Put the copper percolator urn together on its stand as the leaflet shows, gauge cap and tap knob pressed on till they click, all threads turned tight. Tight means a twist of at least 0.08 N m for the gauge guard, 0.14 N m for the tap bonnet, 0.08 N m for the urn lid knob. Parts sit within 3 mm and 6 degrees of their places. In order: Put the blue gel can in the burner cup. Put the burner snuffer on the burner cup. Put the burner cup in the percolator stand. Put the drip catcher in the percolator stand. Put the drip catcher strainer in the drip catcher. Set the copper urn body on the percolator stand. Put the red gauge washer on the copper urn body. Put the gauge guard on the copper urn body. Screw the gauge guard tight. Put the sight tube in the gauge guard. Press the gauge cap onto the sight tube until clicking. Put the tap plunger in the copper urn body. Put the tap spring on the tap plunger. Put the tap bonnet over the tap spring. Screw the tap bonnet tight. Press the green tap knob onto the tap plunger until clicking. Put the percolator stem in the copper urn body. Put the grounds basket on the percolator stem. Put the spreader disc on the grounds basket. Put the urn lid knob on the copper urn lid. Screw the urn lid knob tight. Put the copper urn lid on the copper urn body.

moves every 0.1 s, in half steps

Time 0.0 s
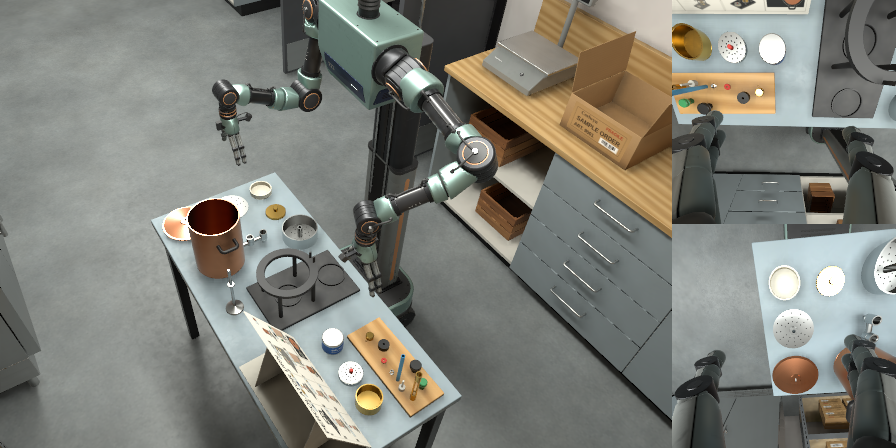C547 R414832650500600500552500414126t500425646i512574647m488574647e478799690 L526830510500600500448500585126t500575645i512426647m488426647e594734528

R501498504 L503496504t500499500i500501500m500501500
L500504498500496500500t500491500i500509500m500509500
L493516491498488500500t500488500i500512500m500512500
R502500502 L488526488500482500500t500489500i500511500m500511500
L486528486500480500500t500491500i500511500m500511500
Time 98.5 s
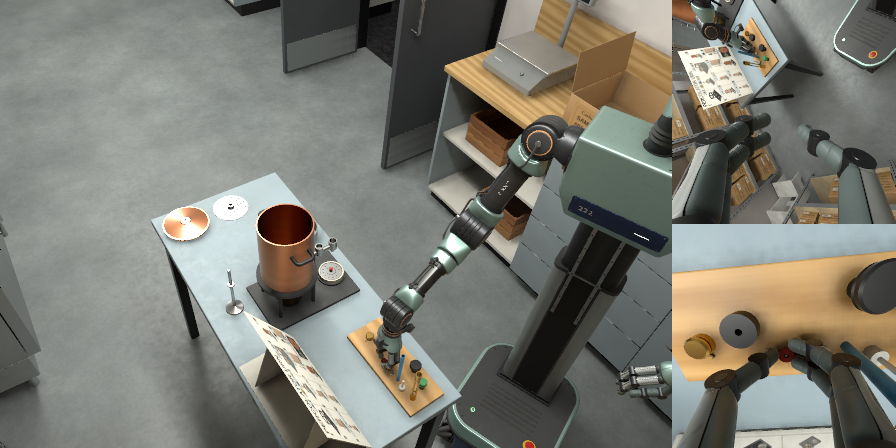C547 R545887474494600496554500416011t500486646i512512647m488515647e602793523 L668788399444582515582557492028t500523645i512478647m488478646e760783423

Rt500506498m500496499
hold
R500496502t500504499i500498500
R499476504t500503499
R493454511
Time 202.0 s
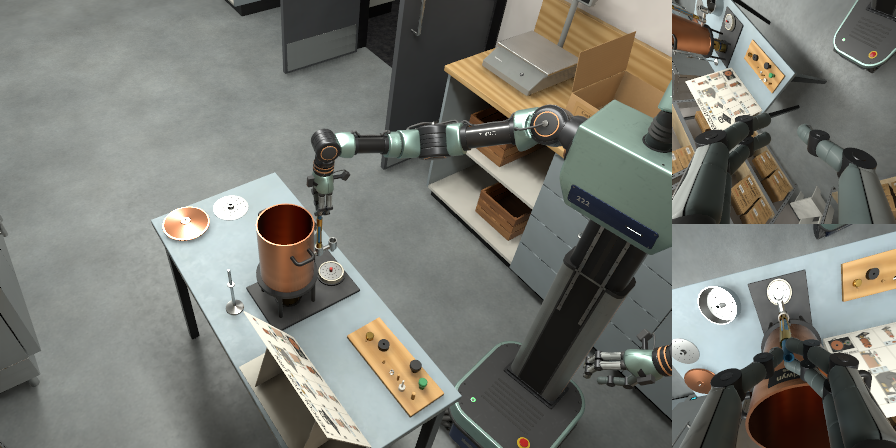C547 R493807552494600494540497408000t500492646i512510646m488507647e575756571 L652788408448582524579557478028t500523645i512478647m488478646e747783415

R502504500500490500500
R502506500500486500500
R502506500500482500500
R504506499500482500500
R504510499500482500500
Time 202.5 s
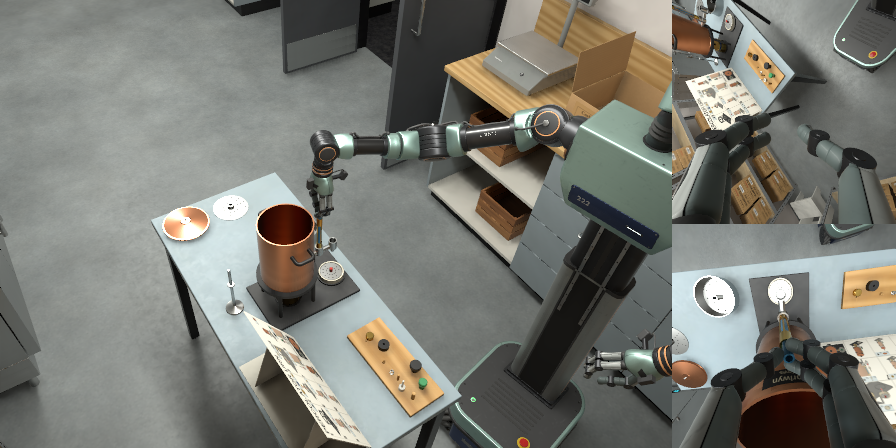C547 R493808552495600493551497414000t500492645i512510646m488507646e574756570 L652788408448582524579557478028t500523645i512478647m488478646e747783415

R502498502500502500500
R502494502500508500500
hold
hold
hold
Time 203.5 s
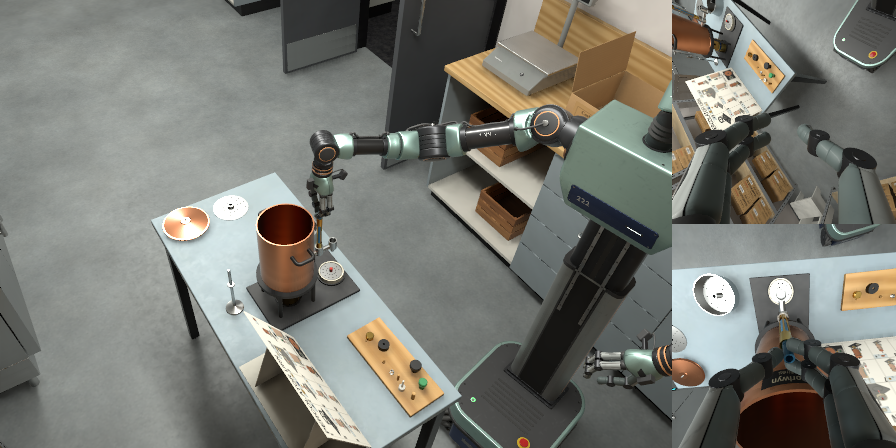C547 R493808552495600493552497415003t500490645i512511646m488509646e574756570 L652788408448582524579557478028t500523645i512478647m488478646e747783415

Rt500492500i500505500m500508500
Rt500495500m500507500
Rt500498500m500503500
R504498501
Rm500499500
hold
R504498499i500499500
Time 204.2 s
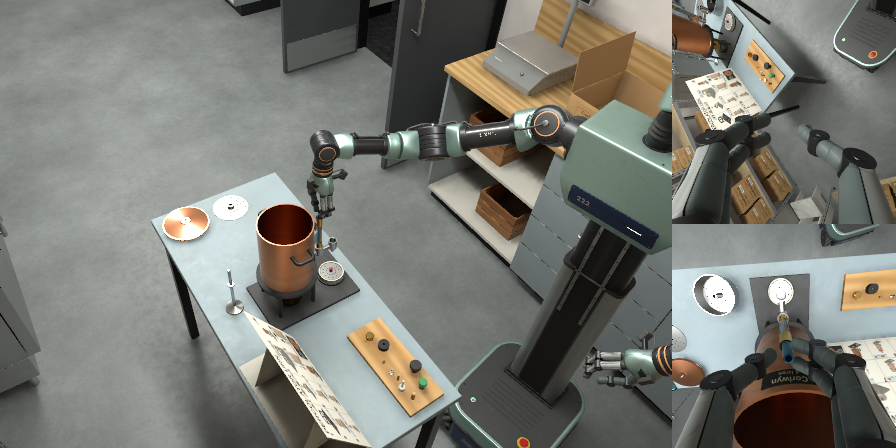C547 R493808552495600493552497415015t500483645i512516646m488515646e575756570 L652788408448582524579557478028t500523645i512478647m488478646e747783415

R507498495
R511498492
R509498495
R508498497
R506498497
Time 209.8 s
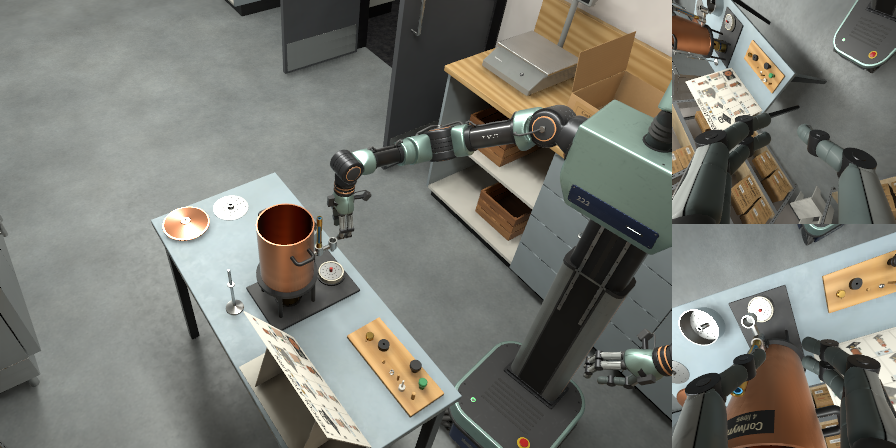C547 R511817539496600495530497405039t500471645i512527647m488528646e583763579 L652788408448582524579557478028t500523645i512478647m488478646e747783415

R555590458501526496500
R551592459501526496500
R548594457500528498500
R548594457500528498500
R551594459502526498500
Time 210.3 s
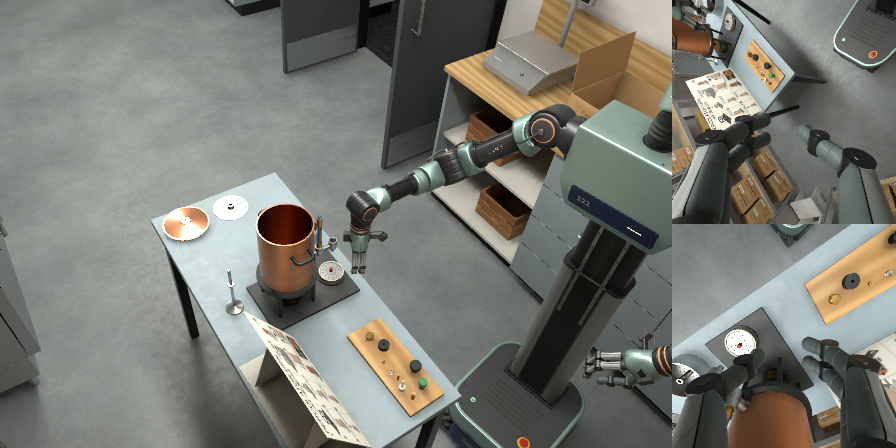C547 R524843528498600497505497400039t500471645i512528647m488528646e592778571 L652788408448582524579557478028t500523645i512478647m488478646e747783415

R547588461502524498500
R538570468502520500500
R527550478500514500500
R517526490500508500500
hold
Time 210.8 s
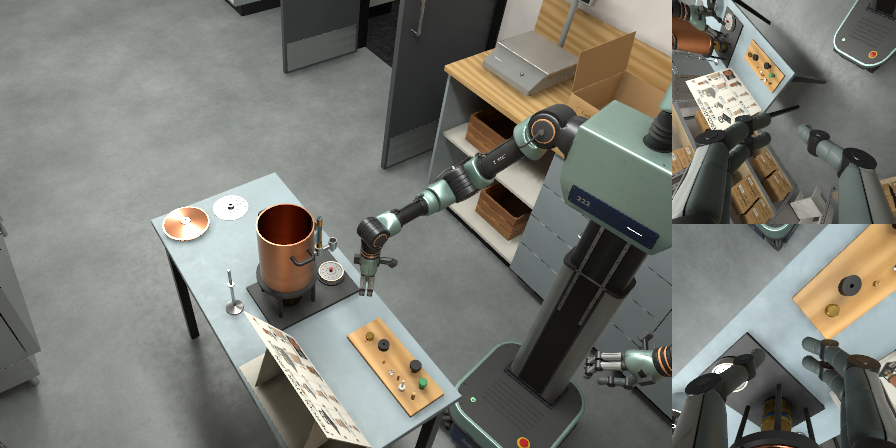C547 R531857521499600498491498400039t500471645i512528647m488528646e599786563 L652788408448582524579557478028t500523645i512478647m488478646e747783415

hold
hold
hold
R500498502
R498498502
hold
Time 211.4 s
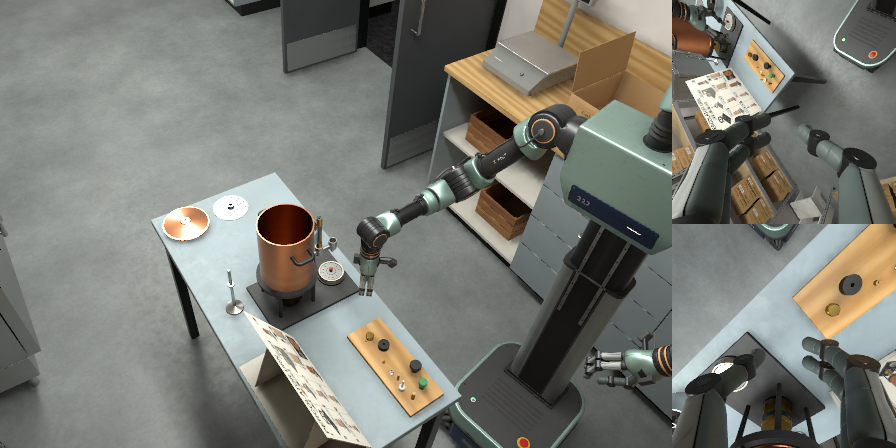C547 R531857521499600498491498400039t500471645i512528647m488528646e599786563 L652788408448582524579557478028t500523645i512478647m488478646e747783415

hold
hold
B504502500
B515507500
B529513501
B537516501
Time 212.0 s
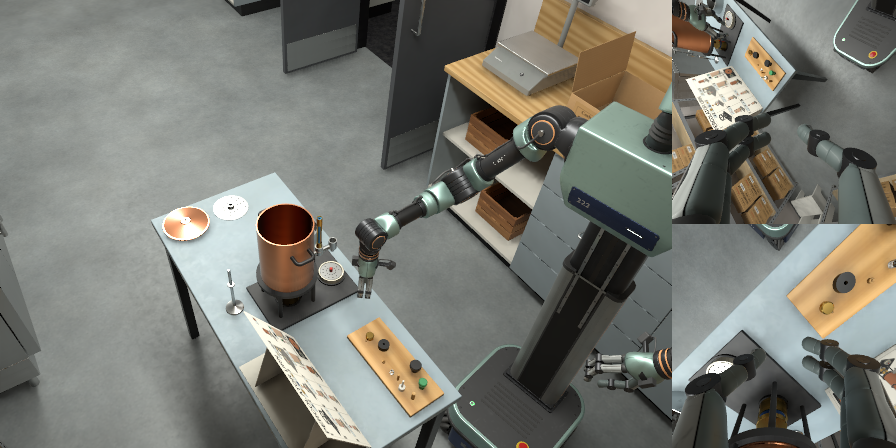C547 R529857517498600497491497400039t500471645i512528647m488528646e596786556 L651787404447582523579557477028t500523645i512478647m488478646e744783409

B535515501
B524510501
hold
hold
hold
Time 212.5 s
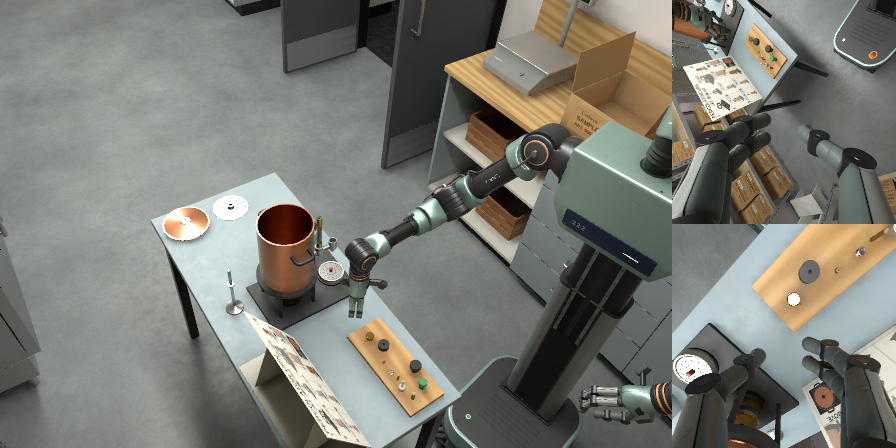C547 R523858503499600499491499400039t500471645i512528647m488528646e592786547 L645789389448582525579557478028t500523645i512478647m488478646e741782398

hold
hold
hold
hold
hold
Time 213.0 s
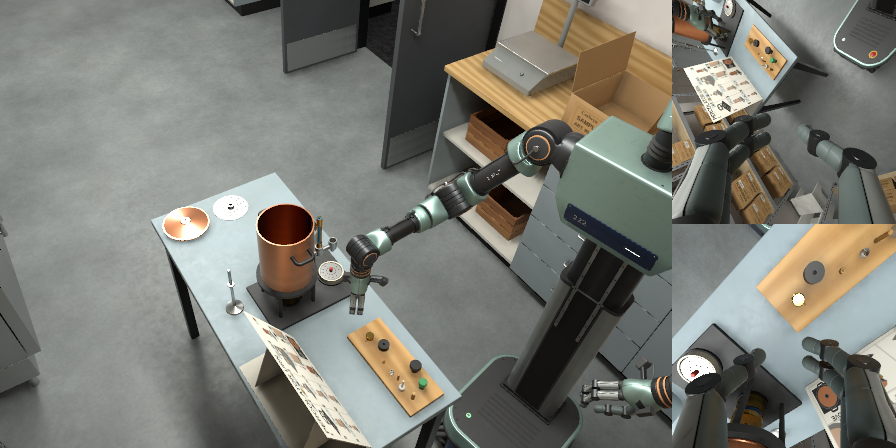C547 R523858503499600499491498400039t500471645i512528647m488528646e592786546 L645789390448582524579557478028t500523645i512478647m488478646e739783399

hold
hold
R515518494500506500500
R529544478500514500500 L499500496
R544566466502520498500
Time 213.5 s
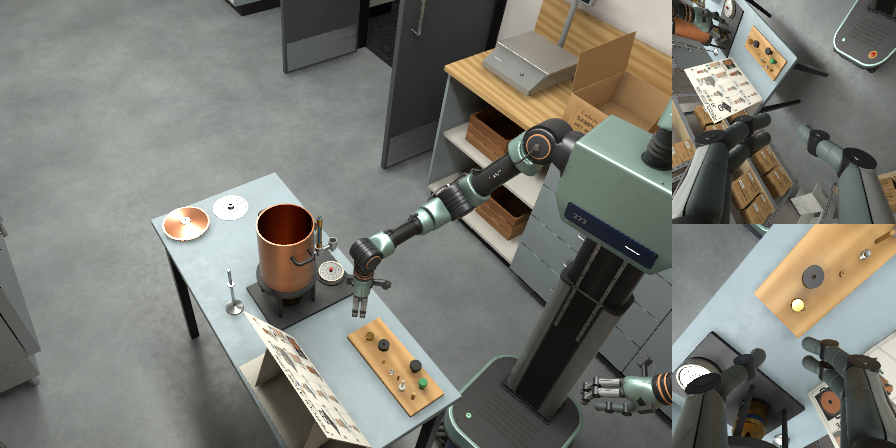C547 R527862503499600498486498401039t500471645i512528647m488528646e594788544 L646788392448582524579557478028t500523645i512478647m488478646e740783399

R550572465502524498500
R546564471502520500500
R536548483500516500500
R521524491
hold
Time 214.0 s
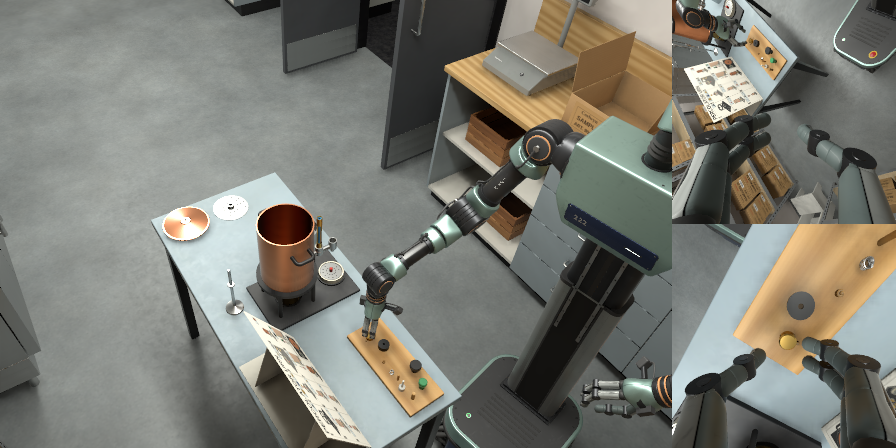C547 R536877496500600499471499404039t500471645i512528647m488528646e600792536 L646788391448582524579557478028t500523645i512478647m488478646e740783399

hold
hold
hold
R498520500502500500500
R496542499t500504500i500496500m500496500
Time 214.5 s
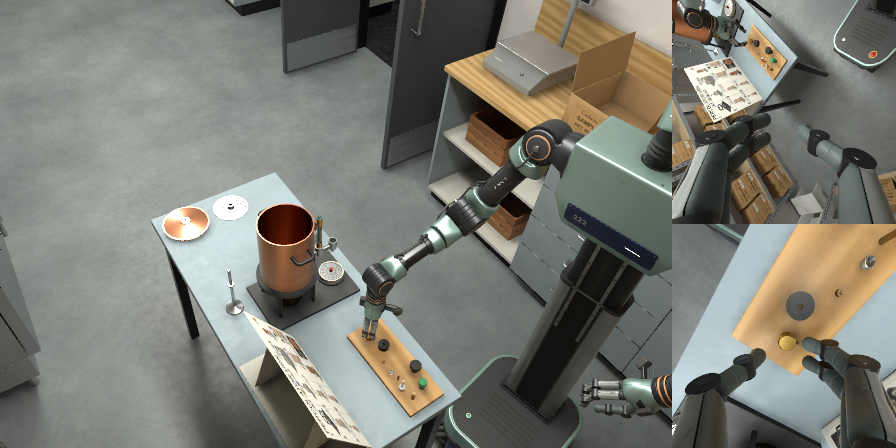C547 R536879496500600500471500404039t500471645i512528647m488528646e600792534 L645788391448582524579557478028t500523645i512478647m488478646e740783399

R498546498i500497500m500498500
R500540500t500503500m500498500
R502524502t500504500i500495500m500496500
R502508502t500504500 L503498504
Rt500504500i500495500m500496500
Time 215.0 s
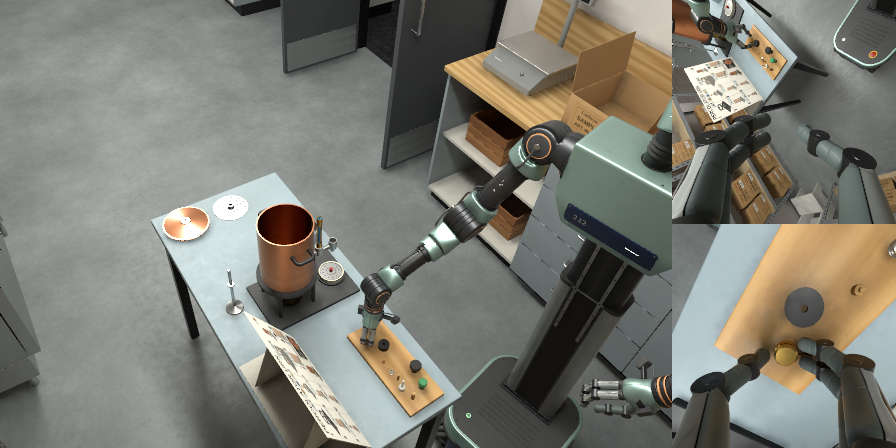C547 R535888495500600500471500404029t500477645i512522647m488524646e597791528 L645788391448582524579557478028t500523645i512478647m488478646e740783399

Rt500504500i500495500m500501500
Rt500504500i500495500
Rt500504500i500495500
Rt500504500i500495500
Rt500502500i500498500m500498500
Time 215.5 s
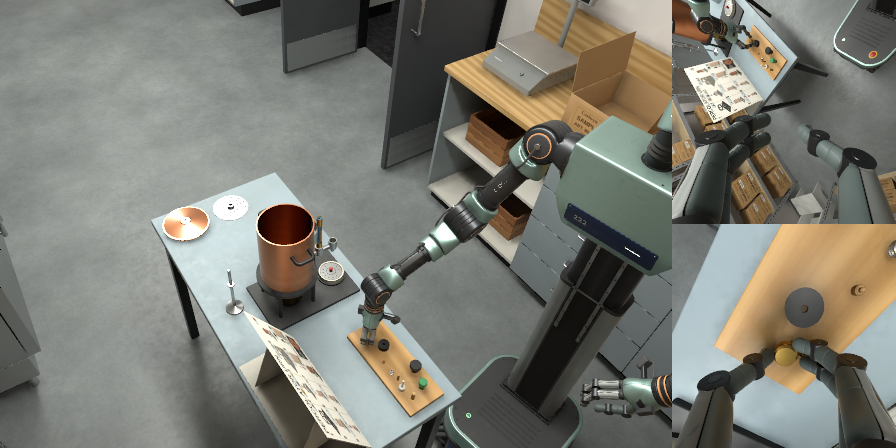C547 R536887495500600500471500404022t500482646i512517647m488525646e597791528 L645788391448582524579557478028t500523645i512478647m488478646e740783399

Rt500508497i500494498m500494499
Rt500513494i500489495m500489497
Rt500515494i500487495m500488497
Rt500514494i500485494m500489497
R500496502
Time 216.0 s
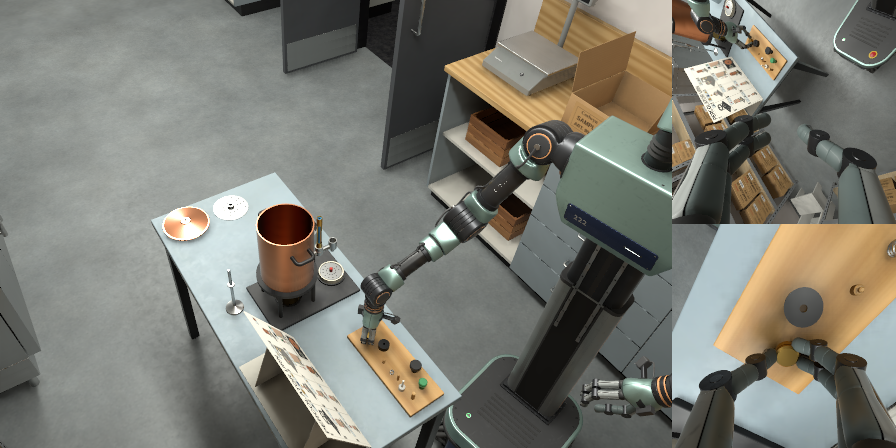C547 R535887495500600500471500404017t500485644i512517647m488521646e597791528 L645788391448582524579557478028t500523645i512478647m488478646e740783399

R501478504
R497454507500498500500t500513495
R486432518500490502500m500494498
R478418533500482500500
R472414542500478500500
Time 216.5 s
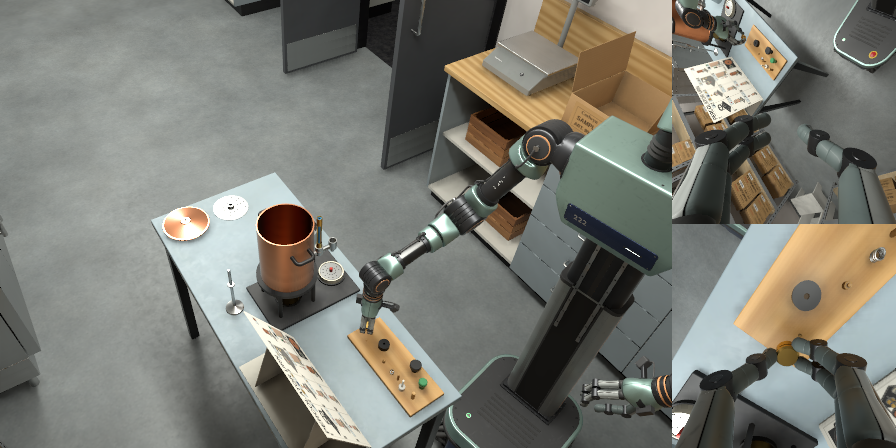C547 R533874499500600501478500402016t500485644i512517647m488519645e598791538 L645788391448582524579557478028t500523645i512478647m488478646e740783399

R466414545500476500500
R466416547500478498500
R465414549500478498500
R465412551500478500500
R465412549500478500500
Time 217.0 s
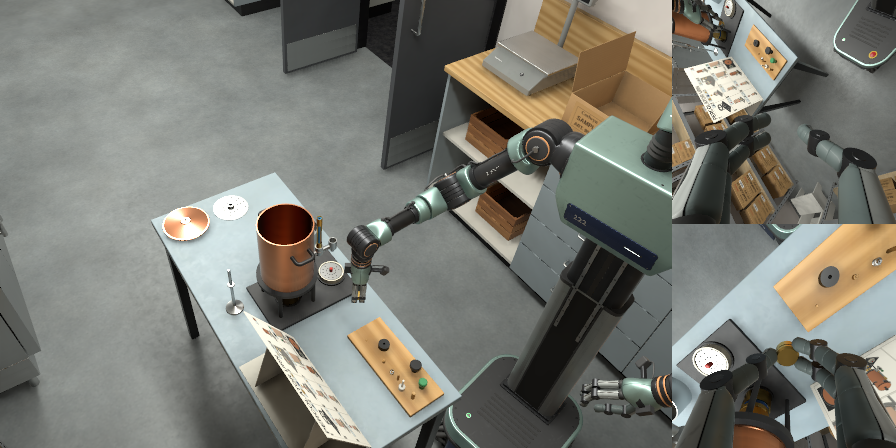C547 R524854510500600500497500400016t500485644i512517647m488519645e591782554 L645788391448582524579557478028t500523645i512478647m488478646e740783399

R467416549500480498500
R465414551500478500500
R465416551500478500500
R463416552500478500500
R463418552500480498500
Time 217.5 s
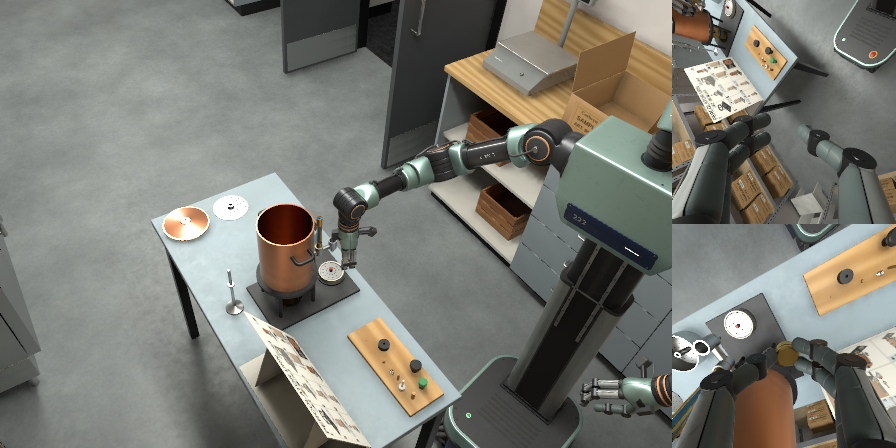C547 R513829525500600500519500402016t500485644i512517647m488519645e582768566 L645788391448582524579557478028t500523645i512478647m488478646e740783399

R463420556500478498500
R460420558500476500500
R460424560500476500500
R456432563500476500500
R455440567500474502500i500484494
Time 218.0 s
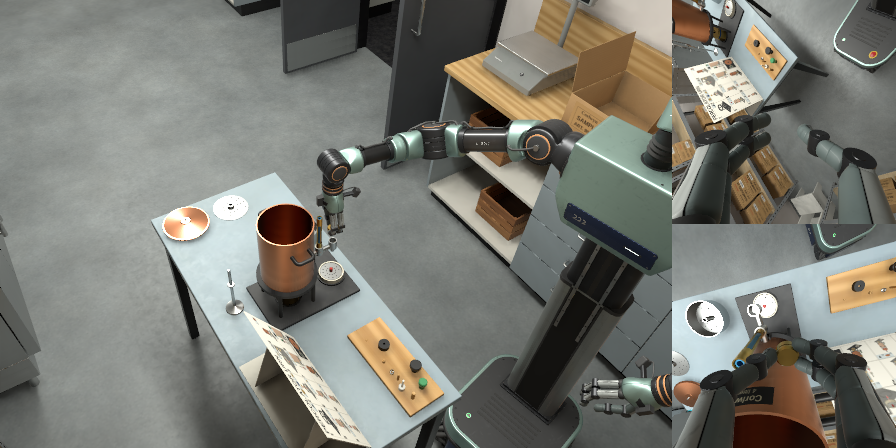C547 R501809541500600500540500408016t500485644i512517647m488519645e575753571 L645788391448582524579557478028t500523645i512478647m488478646e740783399

R458462560500474502500
R465484549500478500500
R482512529500486500500
R495526511
R502520502
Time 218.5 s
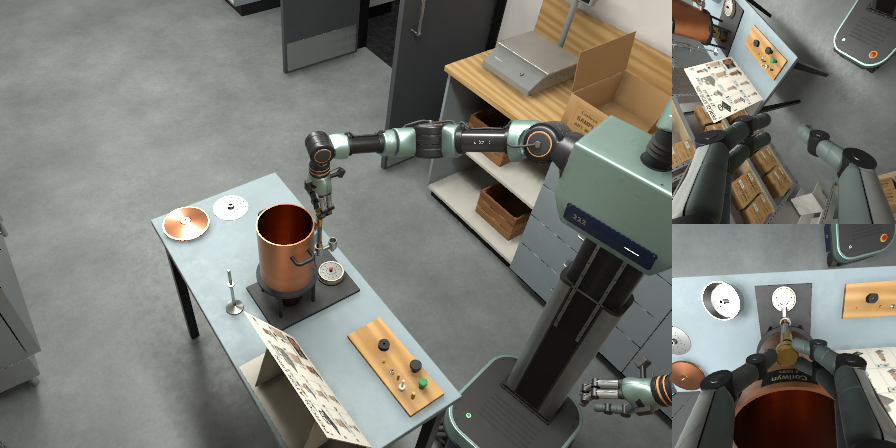C547 R493807552500600499554499416016t500485644i512516647m488519645e572751567 L645788391448582524579557478028t500523645i512478647m488478646e740783399

R504504499
hold
hold
hold
hold
R504498499
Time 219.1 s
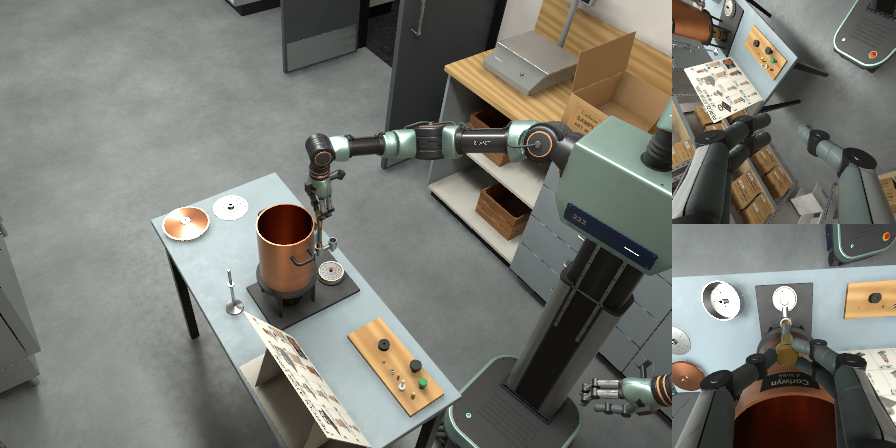C547 R493808552500600500554500416016t500485644i512516647m488519645e572752567 L645788391448582524579557478028t500523645i512478647m488478646e740783399

R506498499
R506496499
hold
hold
hold
R502502500
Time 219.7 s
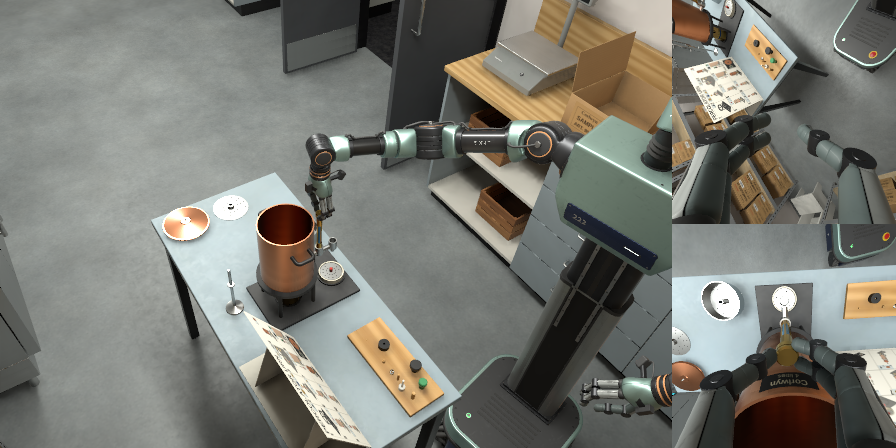C547 R493808552500600500554500416016t500485644i512516647m488519645e572752567 L645788391448582524579557478028t500523645i512478647m488478646e740783399

R502504498
R504502497
Ri500484493m500495499
hold
hold
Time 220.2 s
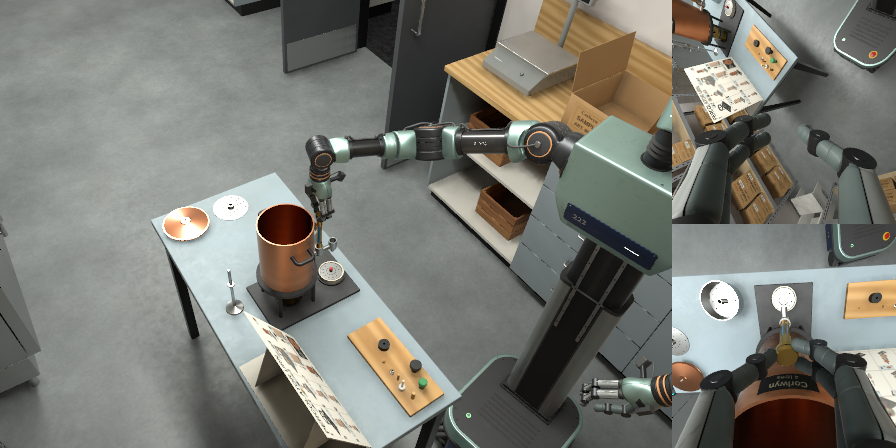C547 R493809551500600500554500416016t500485645i512516646m488519646e572752567 L645788391448582524579557478028t500523645i512478647m488478646e740783399

hold
R502500502502500500500
R502504500
R504506499
R504508499
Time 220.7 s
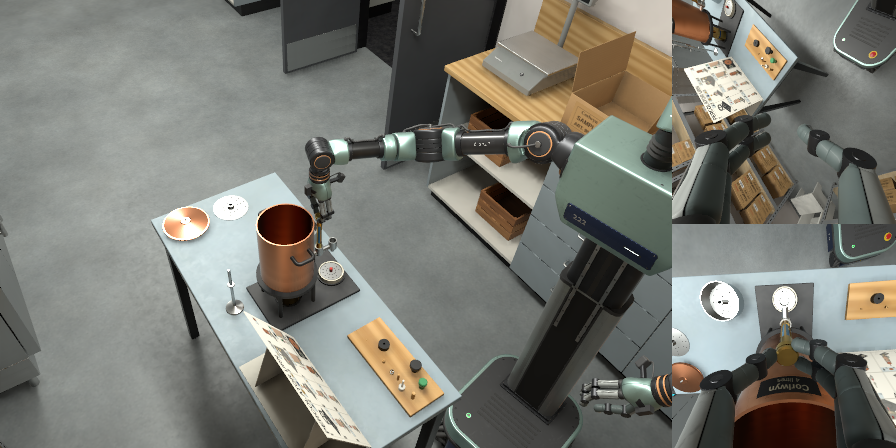C547 R493811551500600501554500416016t500485645i512516646m488519646e572753566 L645788391448582524579557478028t500523645i512478647m488478646e740783399

R504508501
R504506499
hold
R504498499
R502498500
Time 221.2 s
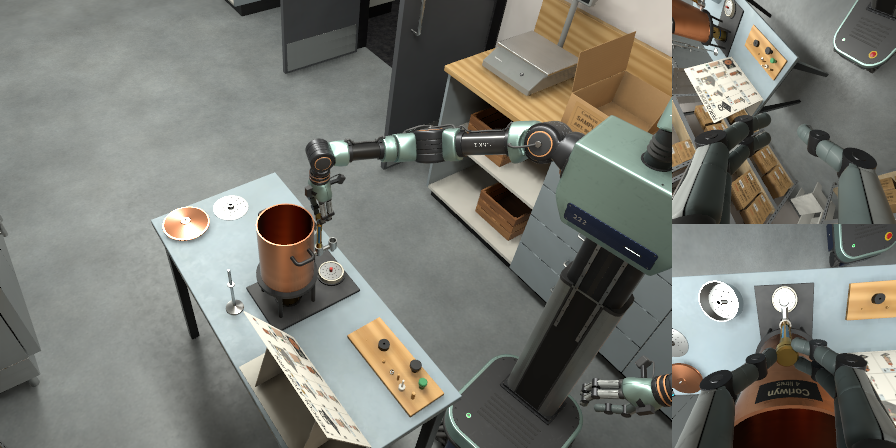C547 R493812551500600501554500416016t500485645i512516646m488518645e572754565 L645788391448582524579557478028t500523645i512478647m488478646e740783399

hold
hold
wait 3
R502500500t500521490i500478490m500490497
R502506500t500523488i500477489m500488496
R502508500t500524488i500476489m500487496
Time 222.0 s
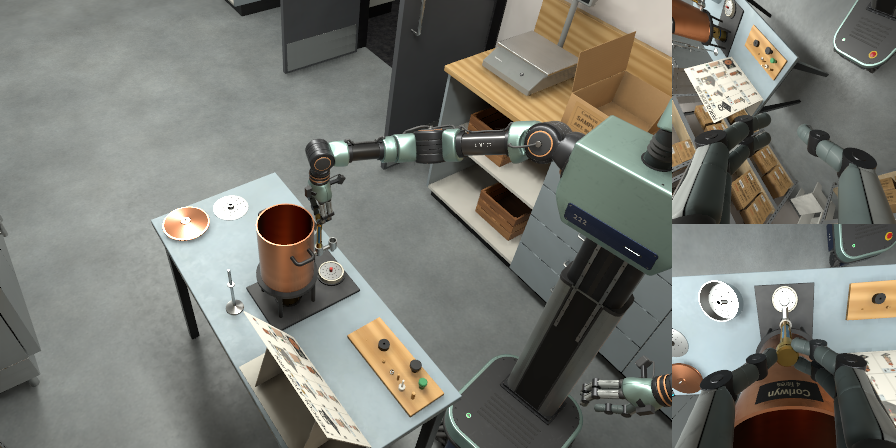C547 R493812551500600501554501416014t500485644i512516646m488518645e572754565 L646788391448582524579557478028t500523645i512478647m488478646e739783399

R502508500
hold
R502510500
R502512500
hold
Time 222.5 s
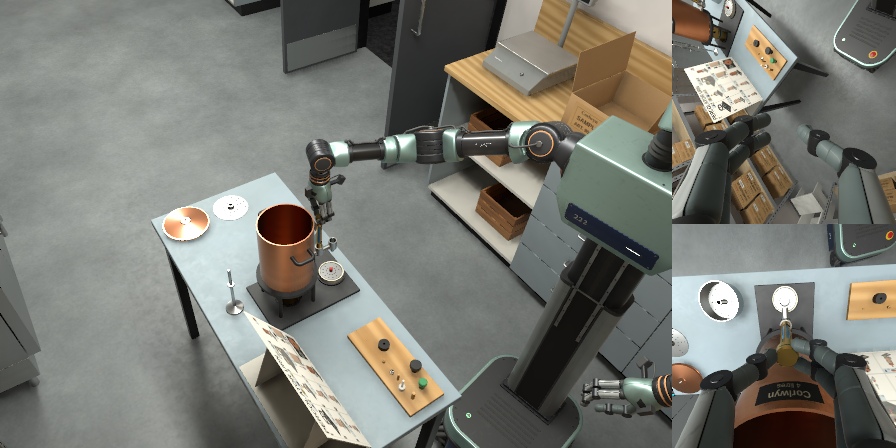C547 R493813551500600501554501416014t500485644i512516646m488518645e572754565 L646788391448582524579557478028t500523645i512478647m488478646e739783399

hold
R502512498
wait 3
R502506500
R502498500
R502496500
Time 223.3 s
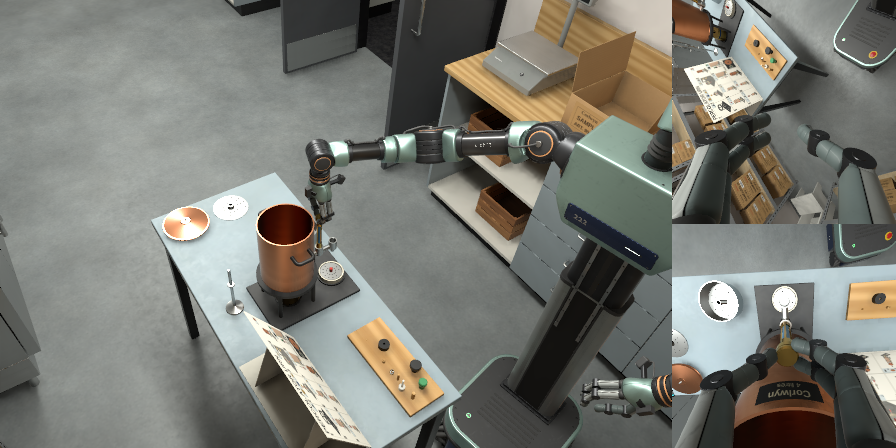C547 R493812551500600501554500416014t500485644i512516646m488518645e572754565 L645788391448582524579557478028t500523645i512478647m488478646e739783399

R502496498
hold
R502498498i500475488m500488496
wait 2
Rt500512495i500487495m500494498
Rt500501500i500499500m500499500
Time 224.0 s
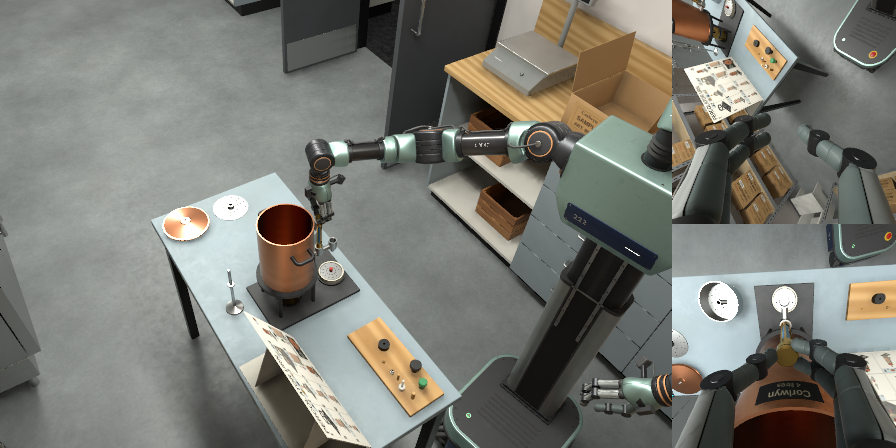C547 R493812551500600501554500416014t500485644i512516646m488517645e572754565 L645788391448582524579557478028t500523645i512478647m488478646e739783399

Rt500499500i500501500m500502500
R502500500t500498500i500503500m500503500
R502500500t500497499i500504499m500504500
Rt500492500i500507500m500508501
Rt500491500i500508500m500506501
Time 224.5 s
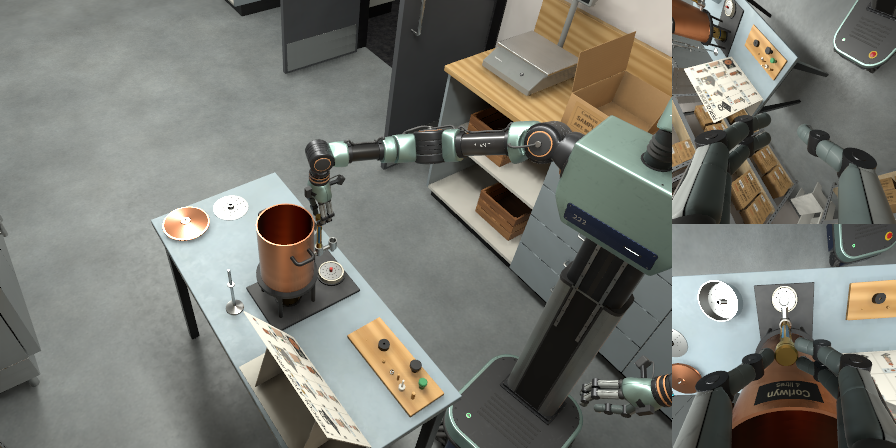C547 R493813551500600501554500416024t500480645i512521646m488522645e572754565 L645788391448582524579557478028t500523645i512478647m488478646e739783399

Ri500505501m500503501
Rt500497500
hold
hold
hold
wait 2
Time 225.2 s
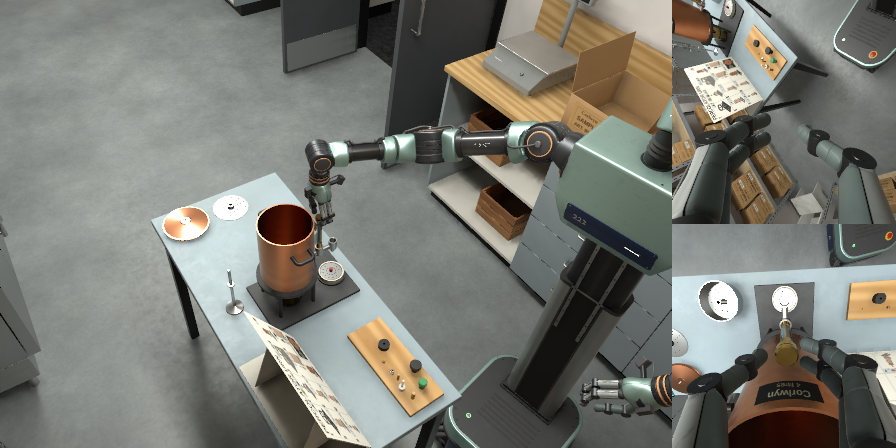C547 R493813551500600501554500416035t500473645i512526647m488525646e572754565 L645788391448582524579557478028t500523645i512478647m488478646e740783399

R504484499
R504462499
R504446501
R504444501
R504458501
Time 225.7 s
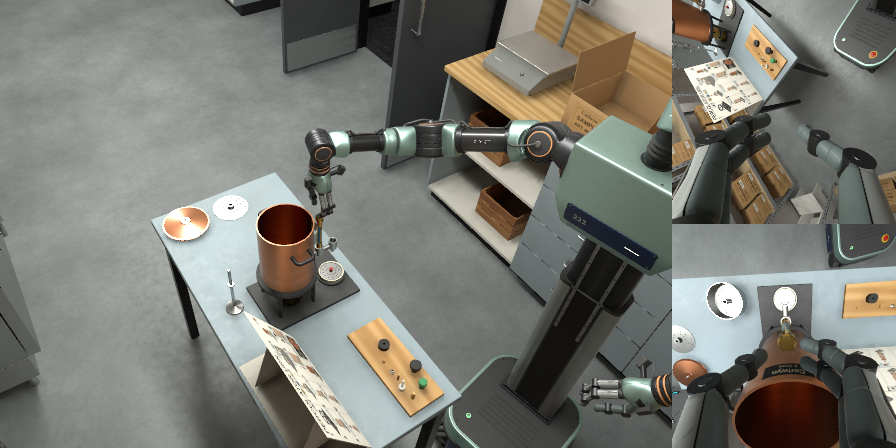C547 R493802551500600501554501416035t500473645i512526647m488525646e571750567 L645788391448582524579557478028t500523645i512478647m488478646e740783399

R504478499
hold
hold
hold
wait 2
R506498501
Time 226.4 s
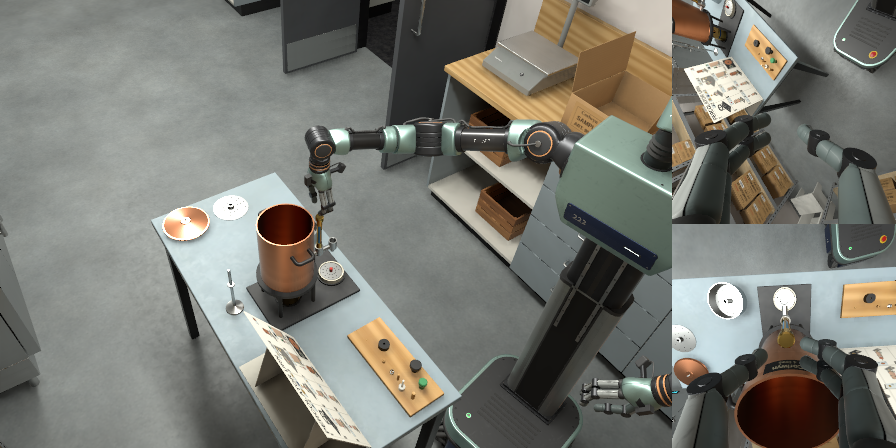C547 R493801551500600501554500416035t500473645i512526647m488525646e571749568 L645788391448582524579557478028t500523645i512478647m488478646e740783399

hold
hold
hold
R517504477500498500500t500504500i500494499m500495500
R534514453500494500500
R547524431500492502500i500495500
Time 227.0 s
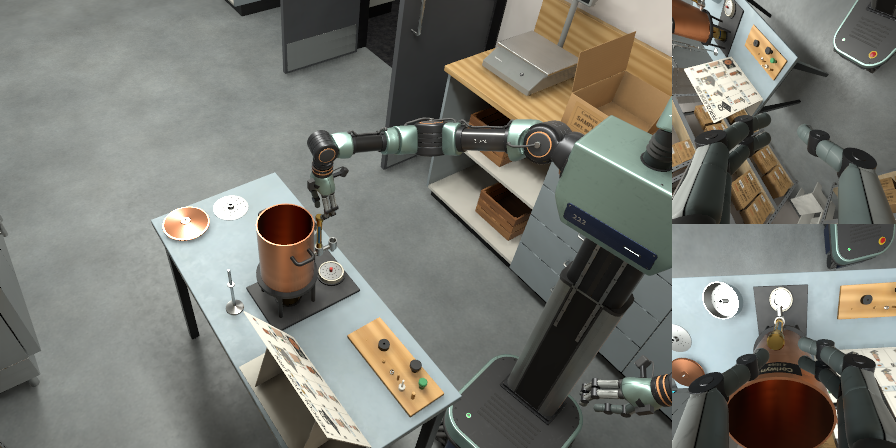C547 R496803547500600501556501417029t500476645i512522646m488522646e572751569 L645788391448582524579557478028t500523645i512478647m488478646e740783399

R557532415500492502500t500504500i500496500m500496500
R560540411500492500500t500500501i500501500m500499500
R558546411498492498500t500506499i500496499m500495499
R558552411498492498500t500502500i500499500m500499500
R556554413500492500500t500505498i500496499m500496499
